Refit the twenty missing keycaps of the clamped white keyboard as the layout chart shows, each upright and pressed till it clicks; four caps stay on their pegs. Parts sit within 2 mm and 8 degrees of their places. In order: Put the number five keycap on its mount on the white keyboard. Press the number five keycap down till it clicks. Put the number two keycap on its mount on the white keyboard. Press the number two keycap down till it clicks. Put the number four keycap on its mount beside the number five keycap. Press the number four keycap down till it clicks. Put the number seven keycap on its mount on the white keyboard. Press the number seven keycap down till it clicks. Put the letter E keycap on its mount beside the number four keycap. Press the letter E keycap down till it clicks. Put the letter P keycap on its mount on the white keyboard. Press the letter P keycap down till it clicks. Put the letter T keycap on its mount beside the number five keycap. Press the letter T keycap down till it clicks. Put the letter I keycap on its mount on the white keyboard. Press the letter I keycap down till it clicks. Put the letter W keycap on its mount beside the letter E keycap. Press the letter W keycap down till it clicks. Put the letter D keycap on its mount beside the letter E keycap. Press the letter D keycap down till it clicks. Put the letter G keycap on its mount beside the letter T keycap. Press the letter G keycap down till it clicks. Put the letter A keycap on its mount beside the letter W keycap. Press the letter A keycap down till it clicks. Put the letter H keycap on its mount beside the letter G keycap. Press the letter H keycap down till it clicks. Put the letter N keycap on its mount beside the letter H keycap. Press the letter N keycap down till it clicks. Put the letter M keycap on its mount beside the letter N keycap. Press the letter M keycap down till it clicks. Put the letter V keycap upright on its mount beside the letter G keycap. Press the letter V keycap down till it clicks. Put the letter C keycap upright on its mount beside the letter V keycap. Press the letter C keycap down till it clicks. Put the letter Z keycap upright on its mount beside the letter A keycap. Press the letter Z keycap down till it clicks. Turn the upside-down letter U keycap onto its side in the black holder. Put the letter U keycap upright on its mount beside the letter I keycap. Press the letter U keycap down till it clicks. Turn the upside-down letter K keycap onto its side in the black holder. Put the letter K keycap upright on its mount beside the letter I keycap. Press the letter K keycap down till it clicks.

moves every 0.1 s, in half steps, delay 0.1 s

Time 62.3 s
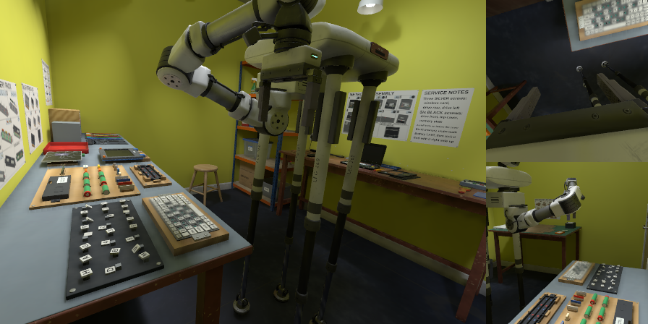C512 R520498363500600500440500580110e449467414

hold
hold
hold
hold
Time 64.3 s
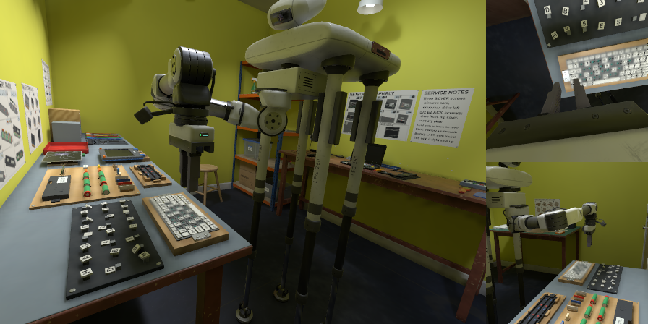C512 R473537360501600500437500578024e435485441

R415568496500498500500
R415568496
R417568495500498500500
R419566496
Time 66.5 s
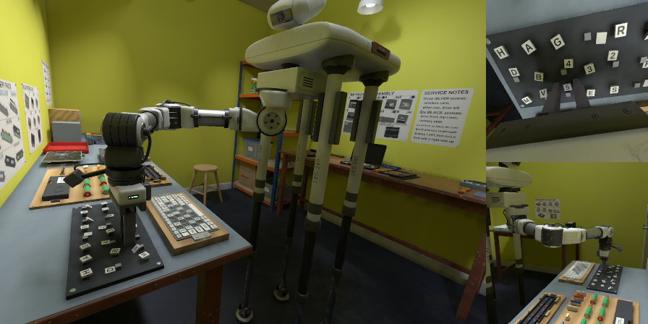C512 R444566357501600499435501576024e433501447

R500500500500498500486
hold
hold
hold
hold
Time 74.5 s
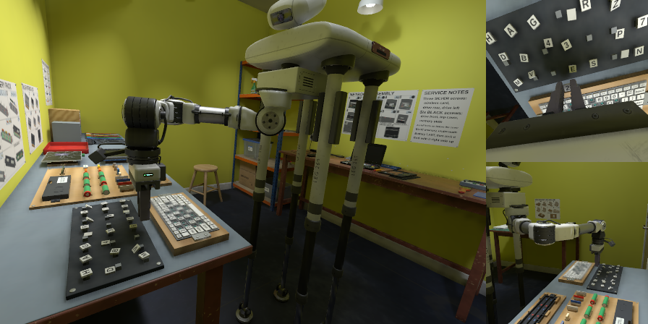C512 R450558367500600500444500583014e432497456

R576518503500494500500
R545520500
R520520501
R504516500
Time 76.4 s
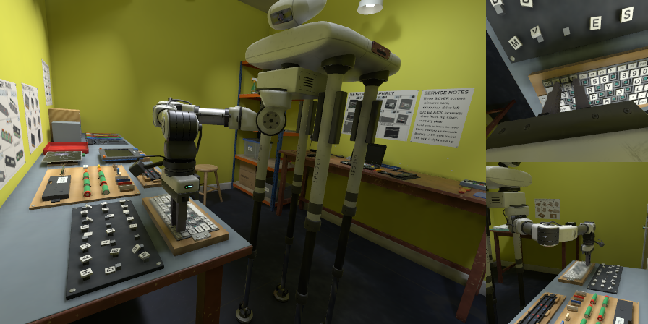C512 R467563368501600500441500580024e432499452

R490492519503500503500
R490498525506500504500
R494514517
R498526507
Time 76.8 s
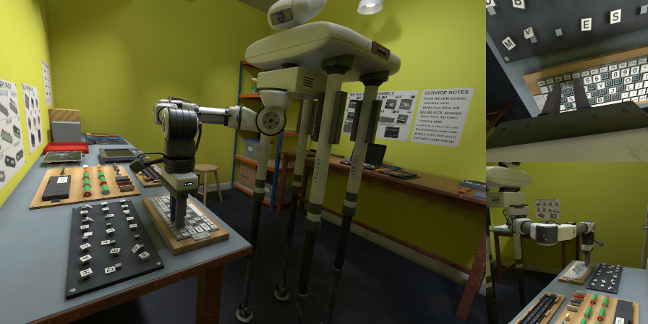C512 R466562372499600503440497580024e432497454

R501524502
R499522503
hold
hold
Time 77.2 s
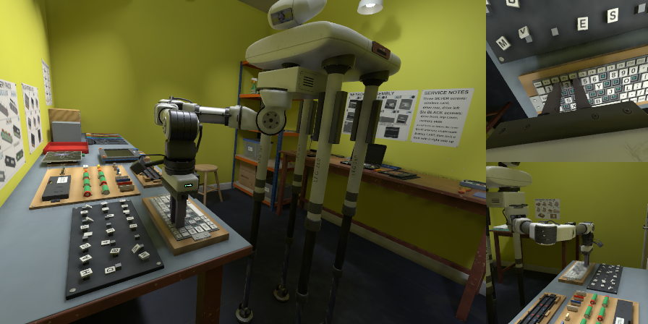C512 R465563372498600502441497580024e432498455

R499504503
R496490500503500501497
R482480492503502501497
R464476479500504500500
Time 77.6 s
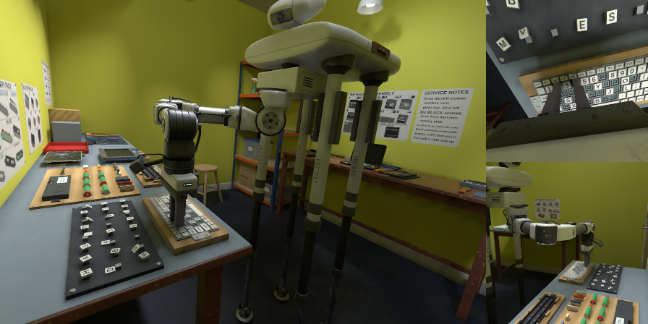C512 R465562372498600503441497580024e432497455

R444480464499506498500e500500487
R429486454497508499500
R421492451497508499500
R420498451497508499500
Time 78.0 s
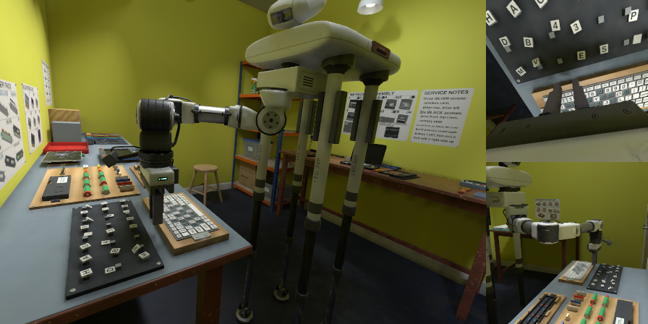C512 R453558365499600502444498583021e432496452

R420506451497508499500
R422514452497508499500
R436520460497508499500
R455524472
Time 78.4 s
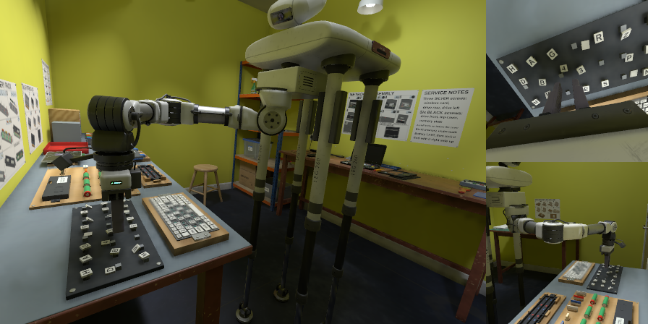C512 R437559355501600501449500586021e433497446

R477528485
R492528495
R498524501
R500516500498502501500
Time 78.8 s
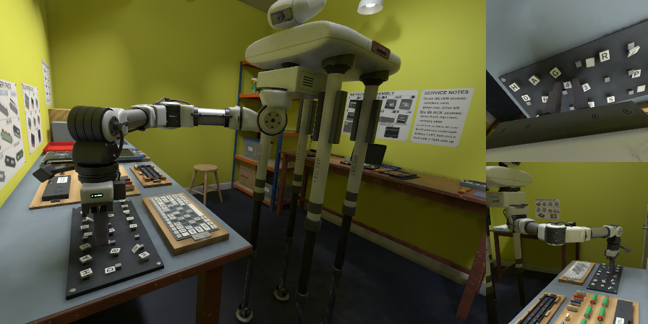C512 R433565352501600500450500587021e433500442

R500508500
hold
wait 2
R502500499500500500489
hold
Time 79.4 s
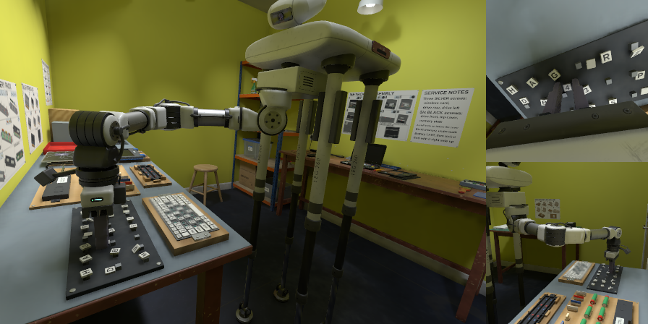C512 R433566352501600500451501587021e433501443

hold
hold
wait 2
R500492500500500500496
R500476500500500500505
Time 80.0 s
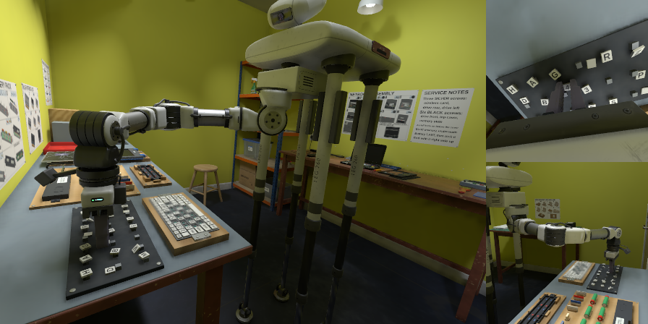C512 R433566352501600500451501587014e433501443

R507464508500498500500
R522466519500496500500
R541474534500494500500
R557480545500492500500e497494542
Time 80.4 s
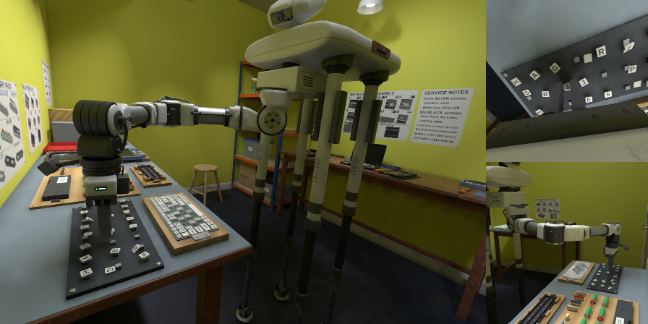C512 R435561353501600499450501587014e433498445

R569486553500492500500e496500546
R572494556502492499500
R572502556502492499500
R572510556502492499500
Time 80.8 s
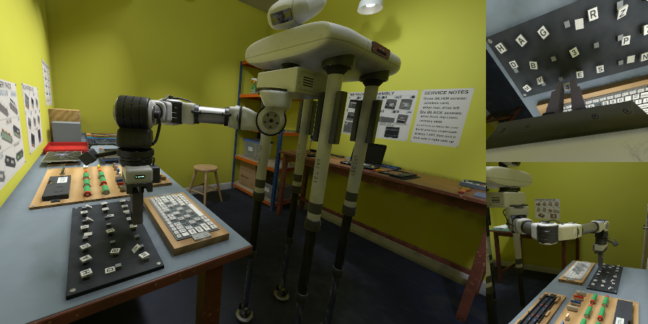C512 R448558364500600499445501584014e432497454

R566514550500492500500
R551518539499494498500
R530518523501496497500
R512520510
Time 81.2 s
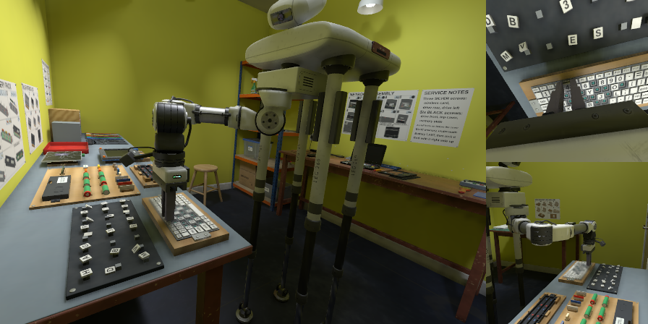C512 R460560374500600499441501581014e433498461

R503516503
hold
hold
R500504500500500500510
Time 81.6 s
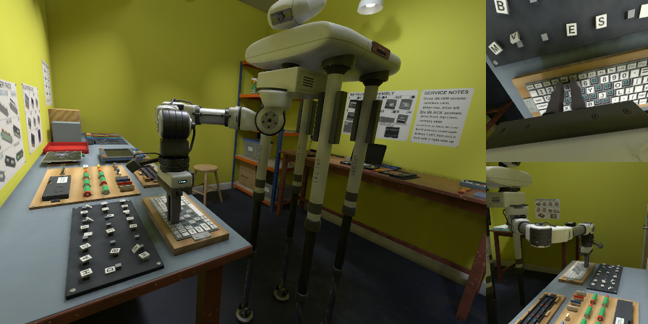C512 R462562375501600500440501580014e433499461

hold
hold
R500504500500500500500
hold
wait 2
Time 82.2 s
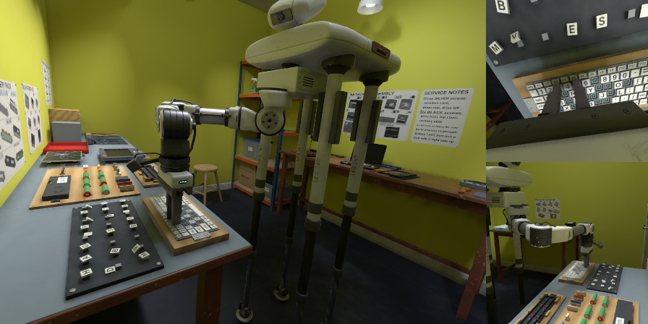C512 R462562375501600500440501580024e433499461

hold
R496498506503500501500
R493492511503500503500
R491492521503500503500
R490498525505500502500
R492514518505500502500
